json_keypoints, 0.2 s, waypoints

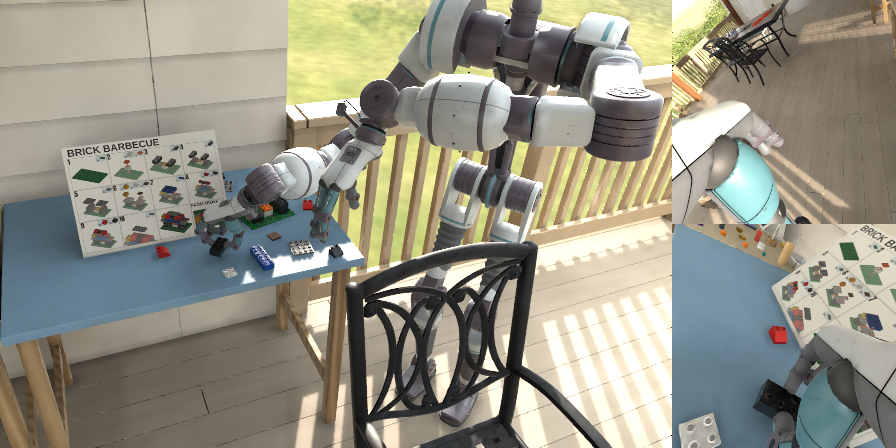R 600 -548 813, 2 -6 -100, 34 -94 6, 13, tips 25 34 133, 26 80 135, 9 54 81. L 682 -127 1126, 0 0 -100, -100 0 0, 119, tips 21 13 152, 30 -130 154, 6 -130 154. Base. Camera 1585 393 1803, -72 -42 -56, -54 84 7
{"right": {"points": [597.2, -541.8, 932.7, 594.3, -532.9, 811.9, 605.4, -564.0, 813.9], "thumb": [24.6, 33.7, 133.3], "index": [26.3, 79.8, 135.4], "middle": [8.5, 54.4, 81.1]}, "left": {"points": [682.1, -127.3, 1246.3, 612.6, -127.2, 1126.3, 751.6, -127.1, 1126.3], "thumb": [21.4, 13.5, 151.9], "index": [29.9, -129.6, 153.6], "middle": [5.8, -130.1, 154.5]}, "base": [0.0, 0.0, 0.000]}

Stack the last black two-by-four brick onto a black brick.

{"right": {"points": [597.6, -542.0, 940.0, 596.7, -539.1, 819.7, 603.4, -557.9, 820.8], "thumb": [25.5, 45.9, 127.7], "index": [28.1, 65.7, 129.0], "middle": [8.5, 54.4, 80.0]}, "left": {"points": [682.1, -127.2, 1246.2, 612.6, -127.1, 1126.1, 751.6, -127.1, 1126.2]}}
